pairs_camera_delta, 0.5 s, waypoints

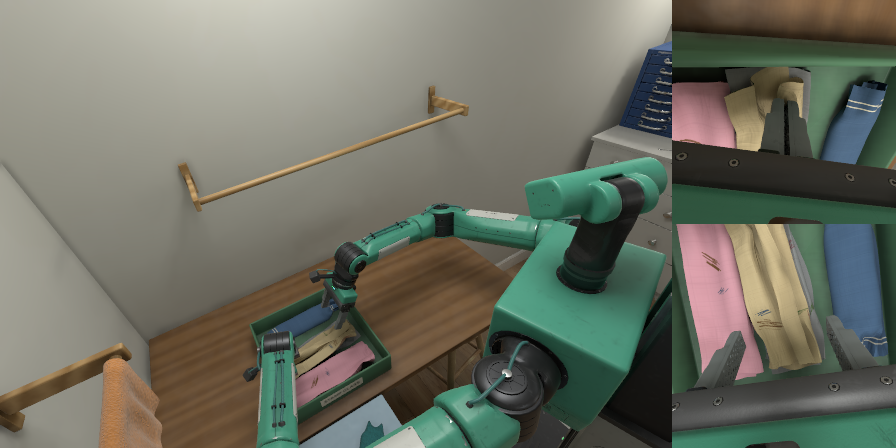R -14 273 1010, -26 86 44, -47 -51 72, 80. L -149 415 992, -4 54 84, -42 -77 48, 2. Base. Camera 1730, -13 -79 -60

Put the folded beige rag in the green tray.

R: position x=+0 y=+0 z=+0 | L: position x=+4 y=+4 z=-7 rotation rx=+10.5 ry=-6.8 rz=+1.3 grip=+1 | base forward=+0 left=+0 turn_left=+0.0
